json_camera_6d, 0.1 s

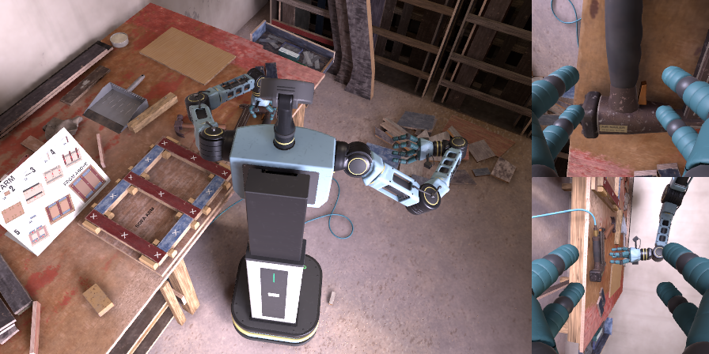R 500 -105 1714, -97 1 24, -20 -59 -78, 64, tips 18 -40 131, 19 40 131, -19 40 131, -19 -40 131. L -8 -290 2033, 14 54 83, -95 -17 28, 64, tips 19 40 131, 19 -40 131, -19 -40 131, -19 40 131. Base. Camera 2382, -1 -59 -81
{"right": {"position": [0.500, -0.105, 1.714], "rotation": [-0.140, 0.805, -0.577, -0.200, -0.594, -0.779], "gripper": 0.064, "thumb": [0.018, -0.040, 0.131], "index": [0.019, 0.040, 0.131], "middle": [-0.019, 0.040, 0.131], "ring": [-0.019, -0.040, 0.131]}, "left": {"position": [-0.008, -0.290, 2.033], "rotation": [-0.288, 0.822, -0.492, -0.947, -0.167, 0.275], "gripper": 0.064, "thumb": [0.019, 0.040, 0.131], "index": [0.019, -0.040, 0.131], "middle": [-0.019, -0.040, 0.131], "ring": [-0.019, 0.040, 0.131]}, "base": [0.000, 0.000, 0.000]}

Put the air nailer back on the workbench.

{"right": {"position": [0.500, -0.105, 1.714], "rotation": [-0.141, 0.804, -0.578, -0.200, -0.594, -0.779], "gripper": 0.064, "thumb": [0.018, -0.039, 0.131], "index": [0.019, 0.041, 0.131], "middle": [-0.019, 0.040, 0.131], "ring": [-0.019, -0.040, 0.131]}, "left": {"position": [-0.009, -0.310, 2.007], "rotation": [-0.289, 0.819, -0.496, -0.947, -0.167, 0.276], "gripper": 0.064, "thumb": [0.019, 0.040, 0.131], "index": [0.019, -0.041, 0.131], "middle": [-0.019, -0.040, 0.131], "ring": [-0.019, 0.040, 0.131]}, "base": [0.000, 0.000, 0.000]}
